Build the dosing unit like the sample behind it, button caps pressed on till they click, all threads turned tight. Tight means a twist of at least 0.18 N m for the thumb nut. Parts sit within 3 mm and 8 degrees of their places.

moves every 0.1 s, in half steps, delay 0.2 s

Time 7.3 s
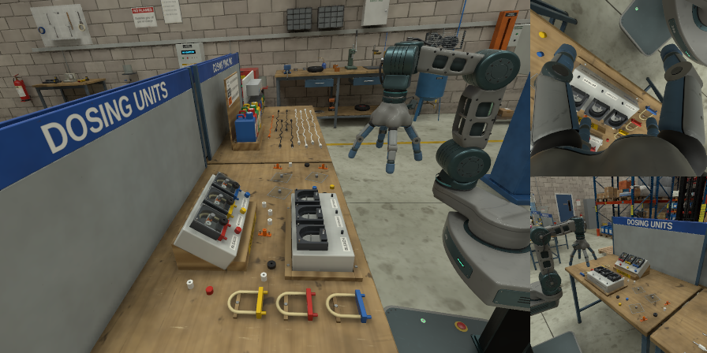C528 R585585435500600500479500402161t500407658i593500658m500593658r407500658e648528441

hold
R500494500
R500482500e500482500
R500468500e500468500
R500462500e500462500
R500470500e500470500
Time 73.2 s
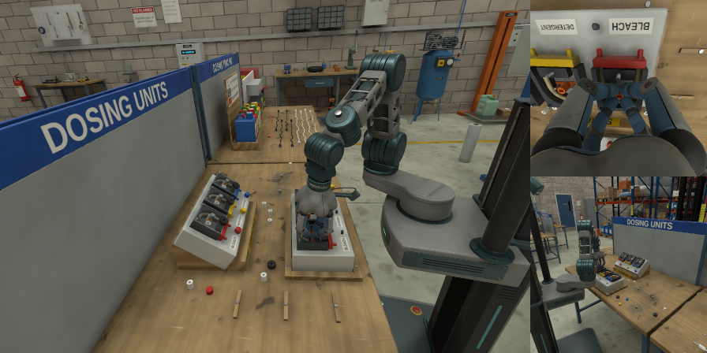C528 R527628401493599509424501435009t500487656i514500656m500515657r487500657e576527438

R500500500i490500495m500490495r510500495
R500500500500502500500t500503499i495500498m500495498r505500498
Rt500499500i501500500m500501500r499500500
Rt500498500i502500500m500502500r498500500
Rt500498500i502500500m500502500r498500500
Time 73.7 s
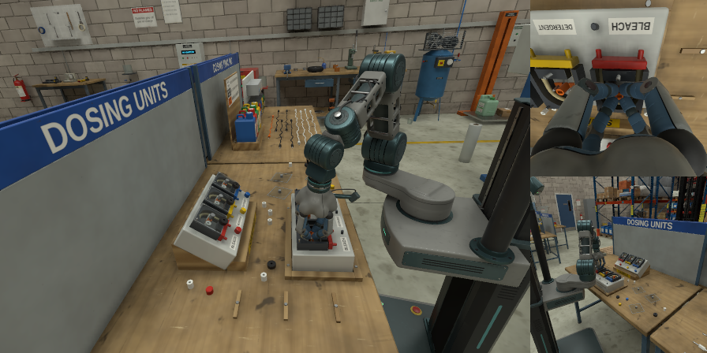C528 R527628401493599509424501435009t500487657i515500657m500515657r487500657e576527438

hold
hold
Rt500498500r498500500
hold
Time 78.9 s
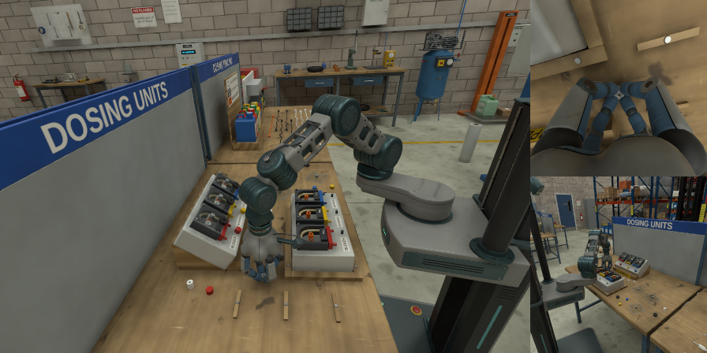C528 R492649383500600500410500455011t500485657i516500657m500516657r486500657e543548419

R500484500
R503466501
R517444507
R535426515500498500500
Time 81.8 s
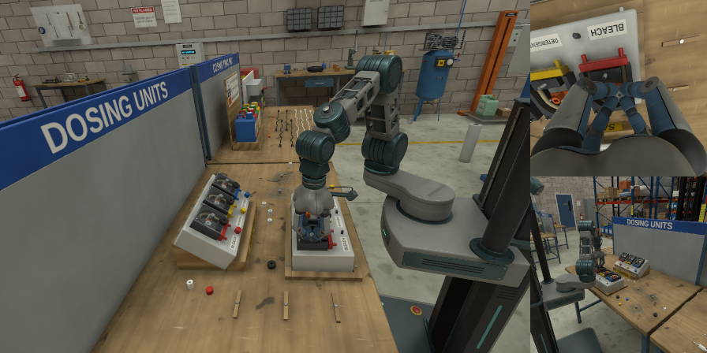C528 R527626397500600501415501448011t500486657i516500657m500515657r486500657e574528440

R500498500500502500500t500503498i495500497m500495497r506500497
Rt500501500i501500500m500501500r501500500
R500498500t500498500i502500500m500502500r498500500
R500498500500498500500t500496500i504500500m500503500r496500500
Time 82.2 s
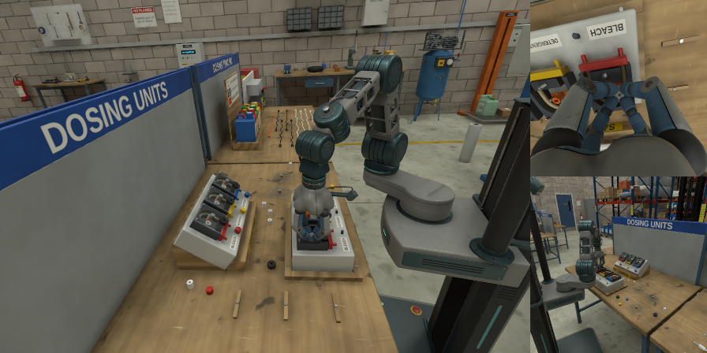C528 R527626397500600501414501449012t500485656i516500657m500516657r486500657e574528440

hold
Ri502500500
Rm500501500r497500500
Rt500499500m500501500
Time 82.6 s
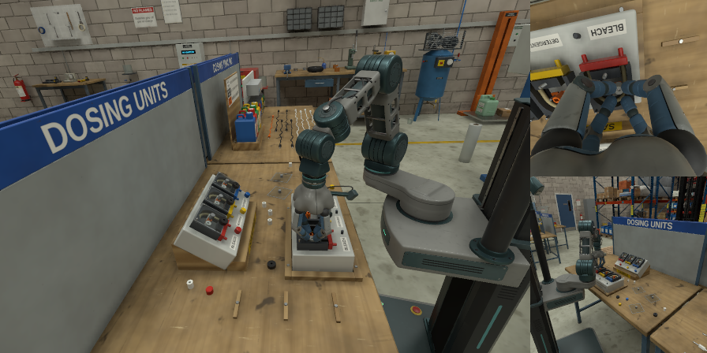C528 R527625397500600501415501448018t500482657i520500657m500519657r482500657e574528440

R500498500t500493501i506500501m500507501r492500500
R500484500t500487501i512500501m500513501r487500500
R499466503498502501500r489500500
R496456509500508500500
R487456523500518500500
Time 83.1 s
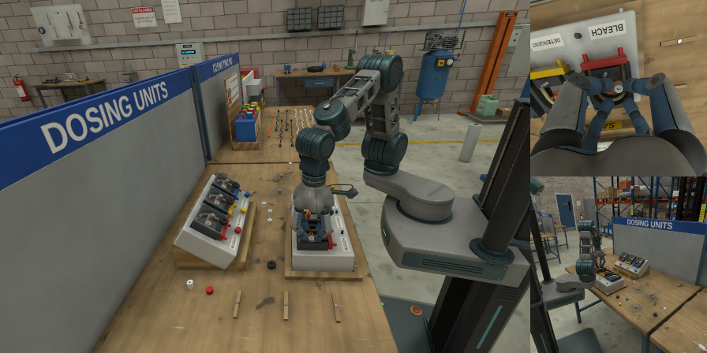C528 R527623397500600500415500448036t500472657i527500658m500527658r473500657e575527440

R471470544500536500500
R458486570500556500500
R444502591500574500500
R436516601500584500500
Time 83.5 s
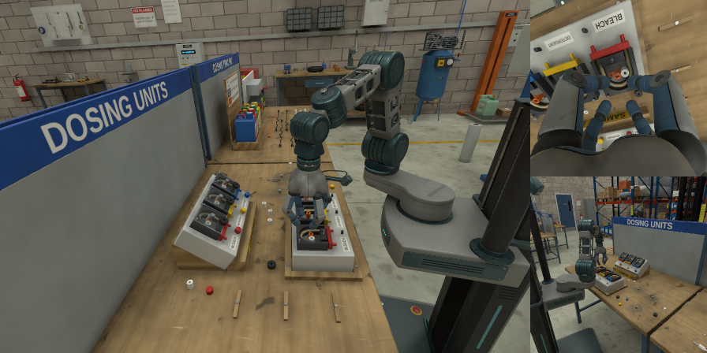C528 R523615404500600500406500466045t500468658i532500658m500532658r468500657e577526444

R432530608500586500500
R434540607500586500500
R436550601500584500500
R441560594501578502500
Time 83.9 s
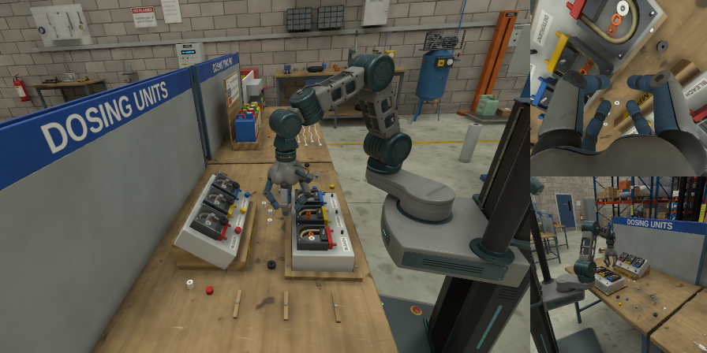C528 R509620426501600500403501526045t500468658i532500658m500532658r468500657e572527449

R451568575501562502500e453538522
R467570553501542502500e459536517
R484562529501522502500
R491548509501510502500
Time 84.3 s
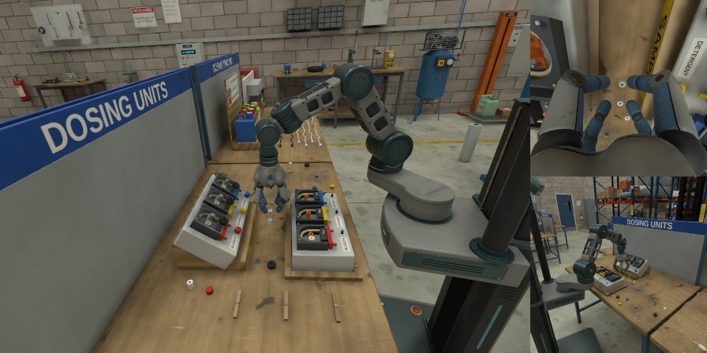C528 R498633444501600500429501570045t500468658i532500658m500532658r468500657e562534454

R497526499
hold
hold
hold
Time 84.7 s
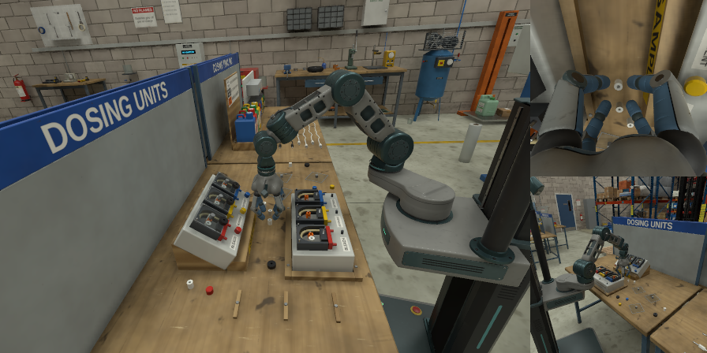C528 R496641446501600500435501576045t500468658i532500658m500532658r468500657e556538455

R502514499t500505500i494500500m500494500r505500500
R503526501501498502500
R503532501t500505500i494500500m500494500r505500500
R500530500t500505500i494500500m500494500r505500500
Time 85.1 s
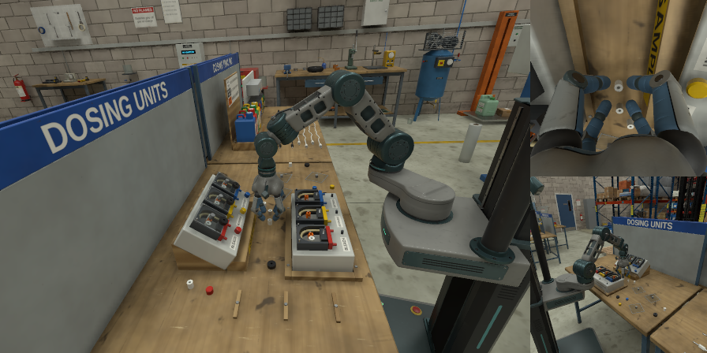C528 R496643446500600500434500575041t500470658i530500658m500530658r470500657e556538455

R500522500t500505500i494500500m500494500r505500500
R500512500t500505500i494500500m500494500r505500500
Rt500505500i494500500m500494500r505500500
R500502500498502501500t500505500i494500500m500494500r505500500
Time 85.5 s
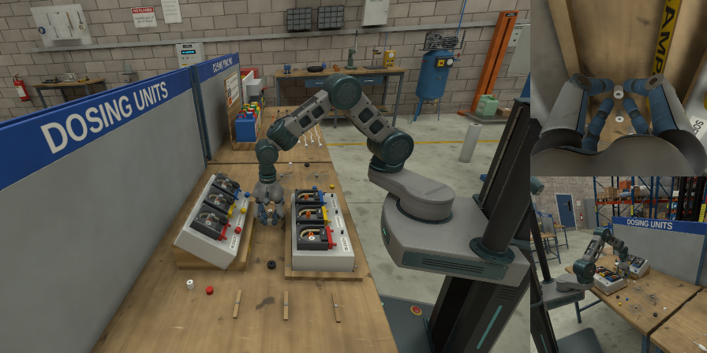C528 R496648446500600500434500575027t500477658i523500658m500523658r476500657e554540455

Rt500505500i494500500m500494500r505500500
R500500500500500500500t500506500i494500500m500494500r505500500
Rt500506500i494500500m500494500r505500500
Rt500500499i499500499m500498499r505500500
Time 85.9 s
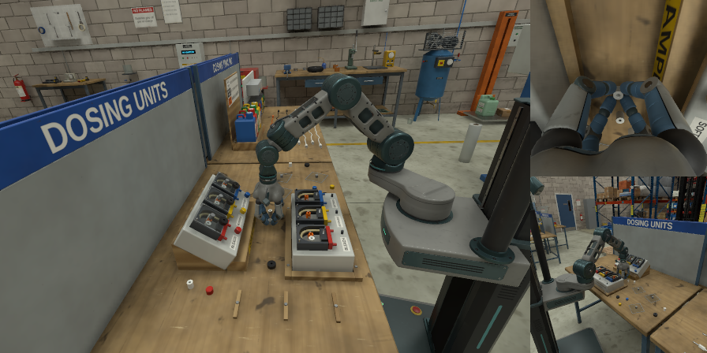C528 R496649446499600500434500576015t500483658i516500658m500516658r482500657e554541455

Rt500503498i494500497m500493497r504500498
Rt500506496i490500494m500489494r509500495
R500496500t500507497
R500482500
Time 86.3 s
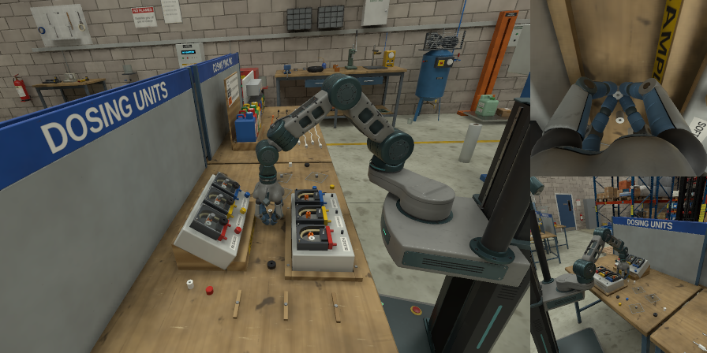C528 R496649446499600500434500575012t500484658i515500658m500515659r483500658e554540455

R503466496
R514448484500498500500
R525434466500494500500
R540426447500492500500
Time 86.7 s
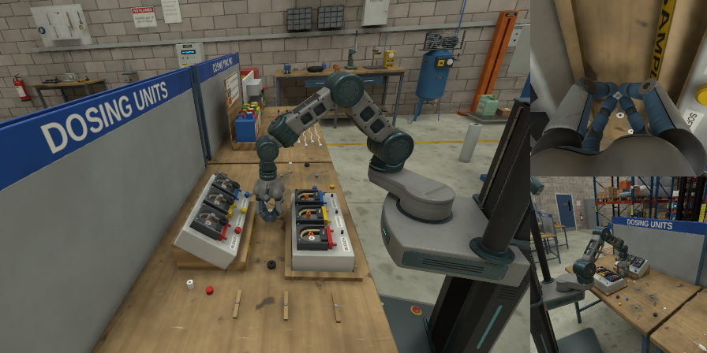C528 R497644446499600500434500575011t500484657i514500658m500514658r484500657e556539455

R551422430499492498500t500507497i490500495m500489494r509500495
R559422419501492497500i489500494m500488493r510500494
R562426416501490497500t500508496i487500494m500486493r512500494
R565436414499488498500
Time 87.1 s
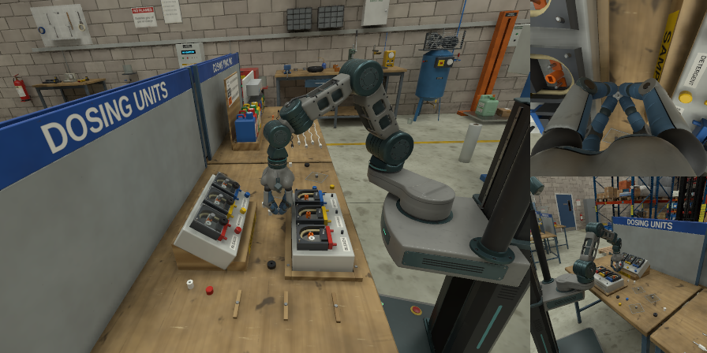C528 R506628433499600500430500571011t500484657i514500658m500514658r484500657e566531452

R567444413499488498500m500487493
R562464420499490498500
R551486430501492497500
R537514449
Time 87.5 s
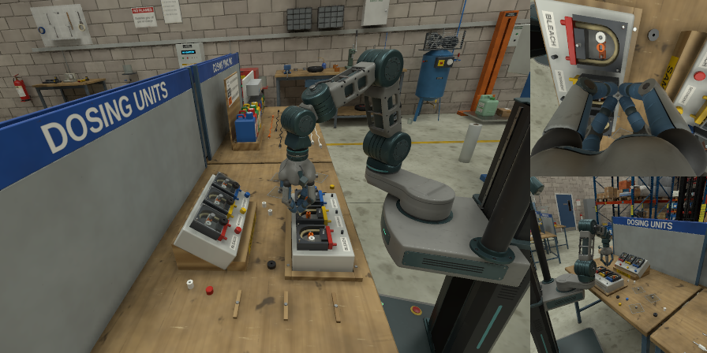C528 R520615415499600500424499565011t500485657i514500658m500514658r484500657e578525449

R525534466500496500500
R513542482
R505540493e493512490
R501524497
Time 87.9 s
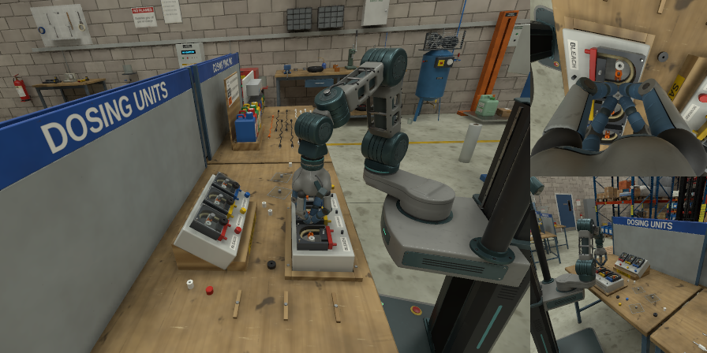C528 R527619405499600500422499562011t500485657i514500658m500514658r484500657e579524446

hold
R500500500
hold
hold
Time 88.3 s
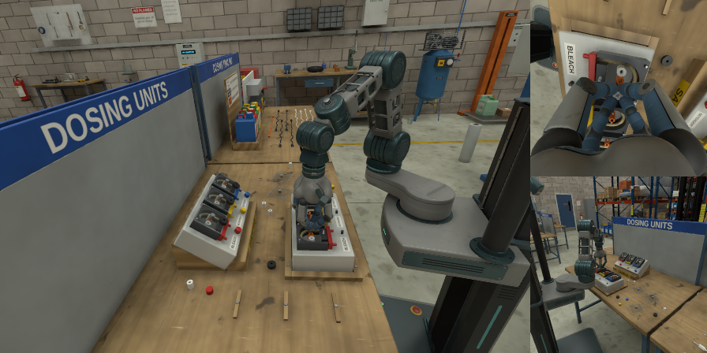C528 R527623405499600500422499562011t500485657i514500658m500514658r484500657e578526445

R500502500
R497504499499500498500
R498508501
R500510500
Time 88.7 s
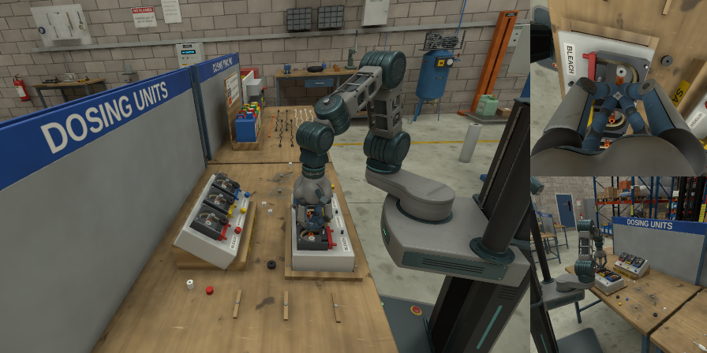C528 R527623405499600500422500562011t500485657i514500658m500514658r484500657e578526445

R500512500
R500512500
hold
hold
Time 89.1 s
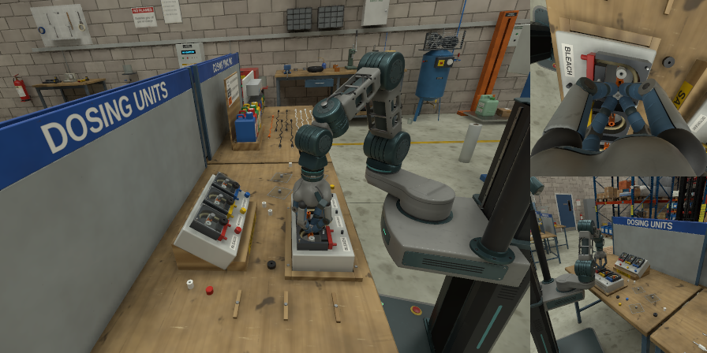C528 R527625405500600500422500562011t500485657i514500658m500514658r484500657e577526444

R500500500
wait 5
R500498500t500504498i493500496m500493496r506500497
R500498500500502500500t500501500i499500500m500500499r499500500
R500498500t500498500i502500500m500502500r498500500
R500498500500498500500t500496500i504500500m500504500r496500500
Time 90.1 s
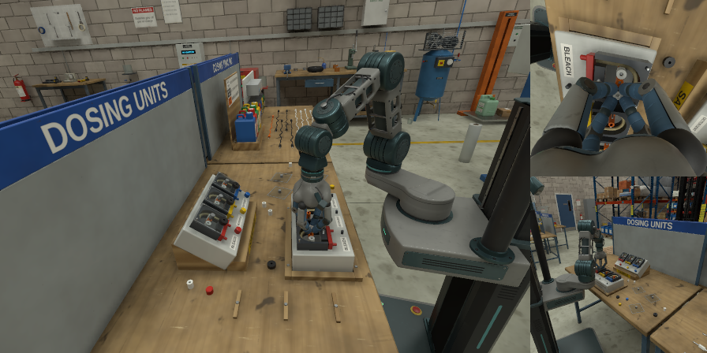C528 R527625405500600499422500563011t500484657i514500658m500515658r484500657e577526444

Rt500495500i504500500m500504500r496500500
hold
Rt500499500i504500500m500503500r499500500
Rm500503500
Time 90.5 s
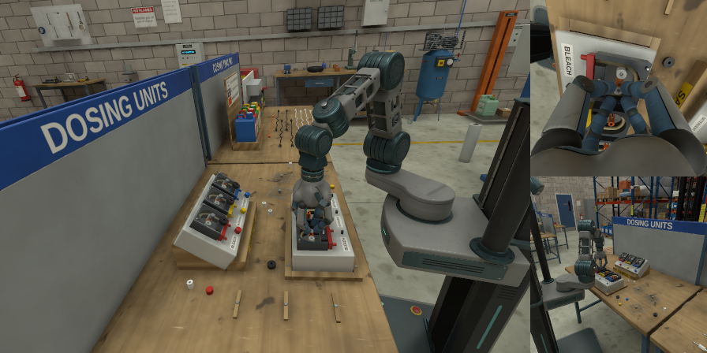C528 R527625405500600499422500562020t500480658i518500658m500518658r480500657e577526444

R500498500t500496500i507500499m500508500r496500500
R500482500t500489500i512500500m500516500r489500500
R499464503i511500500m500512500
R495454512500502500500m500507500
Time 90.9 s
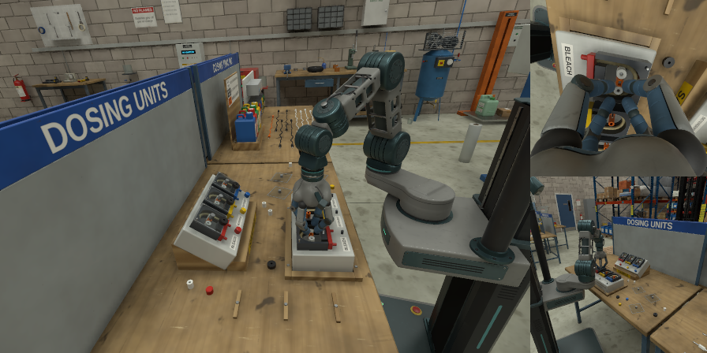C528 R527625405500600500422500562027t500477658i523500658m500523658r477500657e577526444

R487458527501504502500m500501500
R470470554501506502500t500499500
R455486582501508502500
R444504604499508503500
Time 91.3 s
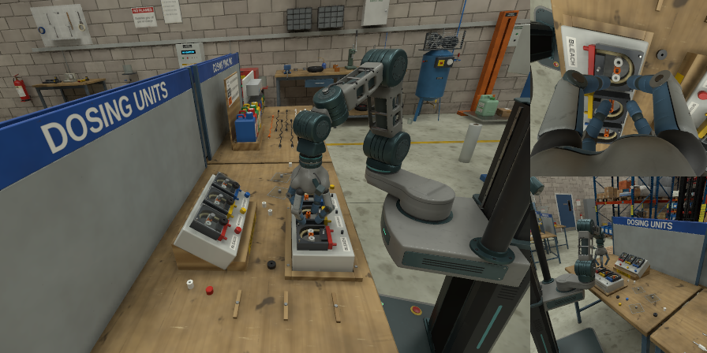C528 R525616409499600500423500563045t500468658i532500658m500532658r468500657e580525447

R438518614500510504500
R437530617502512504500
R437538617502512504500
R440548613500510504500
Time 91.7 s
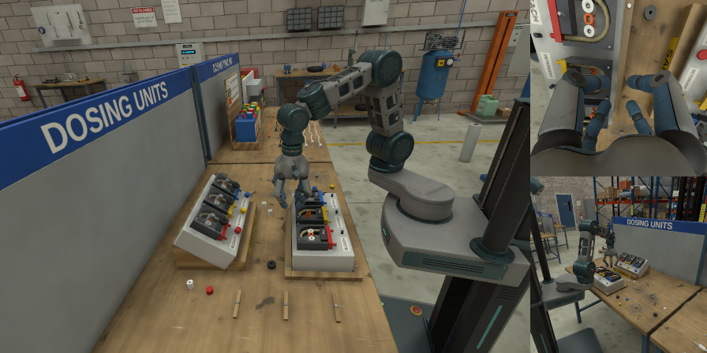C528 R513617431497600499427498569045t500468658i532500658m500532658r468500657e579525453

R443556607501510506500
R451568587503508505500
R464572564502506504500
R478564536e467532515
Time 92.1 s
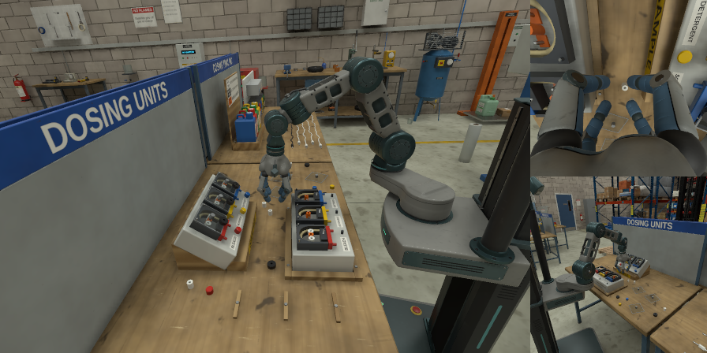C528 R500628454495600500433497574045t500468658i532500658m500532658r468500657e569530459

R492550515
R498528501
hold
hold
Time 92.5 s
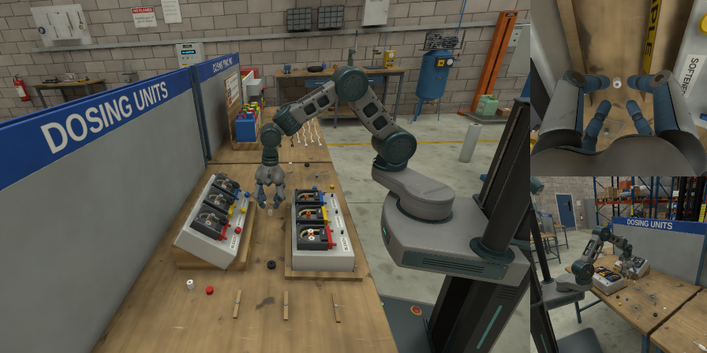C528 R497640462494600500434496575045t500468658i532500658m500532658r468500657e561536462

hold
R502514499t500505500i494500500m500494500r505500500
R504528498
R502534499t500505500i494500500r505500500
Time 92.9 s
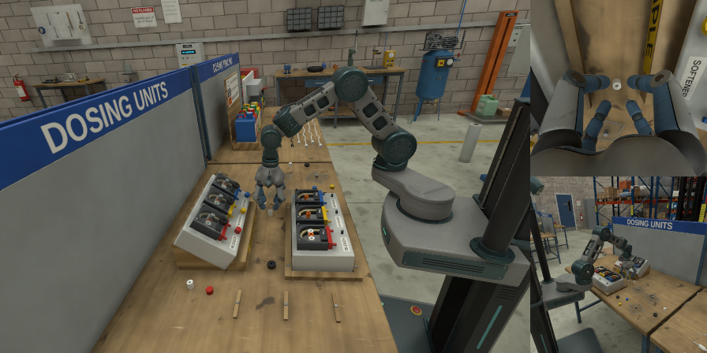C528 R496641461494600501434495575045t500468658i532500658m500532658r468500657e561537462

R500532500t500506500i494500500m500494500r505500500
R500522500t500505500i494500500m500494500r505500500
R502512499t500506500i494500500m500494500r505500500
R499504498498502501500t500506500i494500500m500494500r505500500
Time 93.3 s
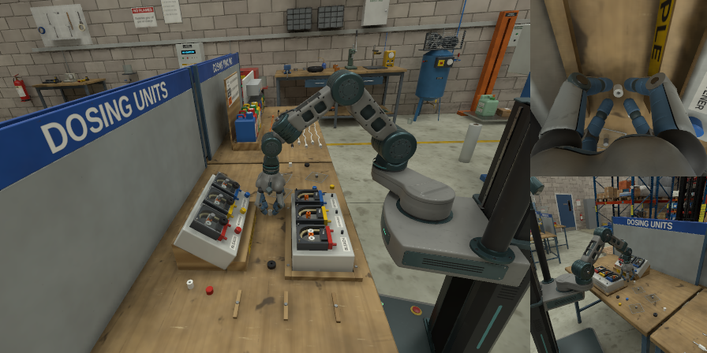C528 R497648461494600501434496575031t500475658i525500658m500525658r474500657e558539462

Rt500506500i494500500m500494500r505500500
Rt500506500i494500500m500494500r505500500
Rt500506500i494500500m500494500r505500500
Rt500501500i493500500m500499500r505500500
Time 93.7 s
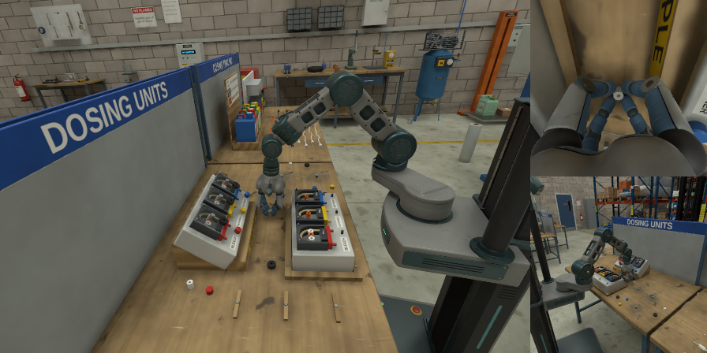C528 R497649461494600500435496576017t500482658i518500658m500518658r480500658e558540462

R500500500500498500500t500502498i497500498m500497498r502500499
Rt500505497i493500496m500492496r506500497
Rt500509496i489500493m500487493r511500494
R500498500t500509496i487500493m500486493r513500493
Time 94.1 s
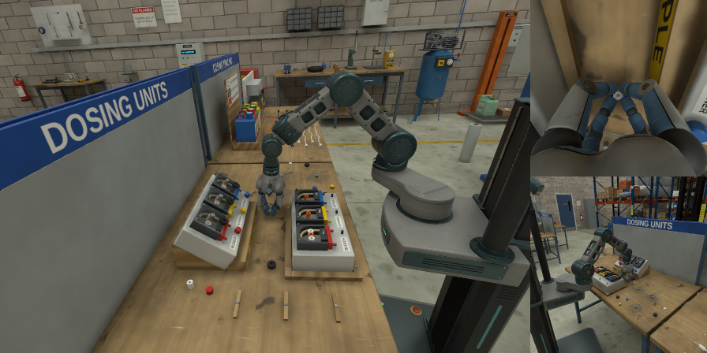C528 R497649461494600500434496575014t500484658i515500659m500517658r482500658e558539462

R500484500m500486493
R502466499
R508444498
R519430497
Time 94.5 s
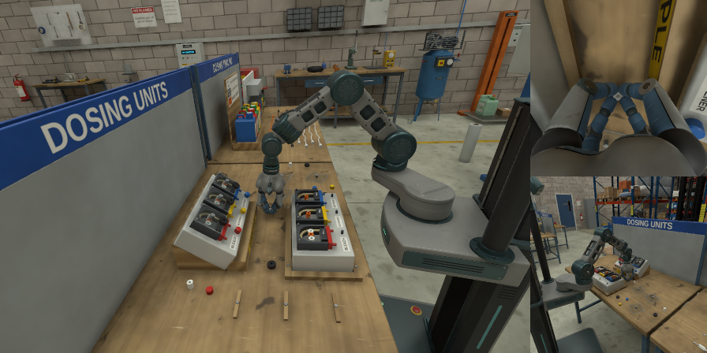C528 R497647461494600500434496575011t500486657i514500657m500516658r483500657e558539462

R540418495
R562412493
R584418492
R594432489
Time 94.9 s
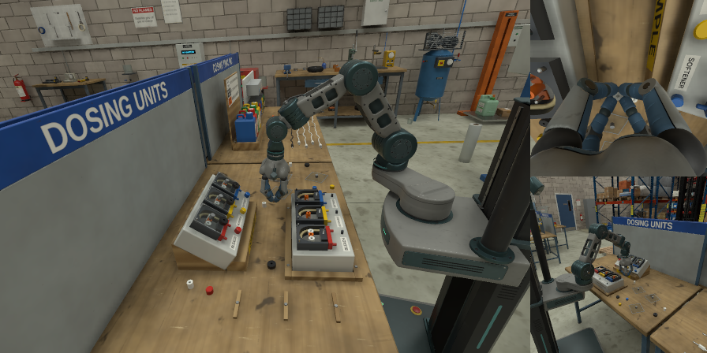C528 R503631460493600500434496575011t500486657i514500657m500516658r483500657e568532462

R594452489
R586470491
R568494491
R549514495
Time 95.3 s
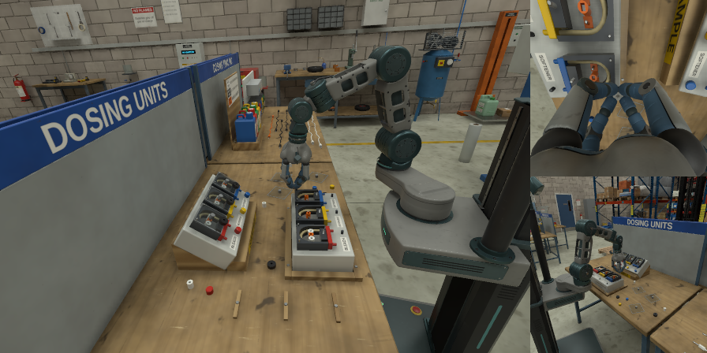C528 R522618458493600500434495575011t500486657i514500657m500516658r483500657e589524463

R528528497
R512530498
R502520499
R500508500
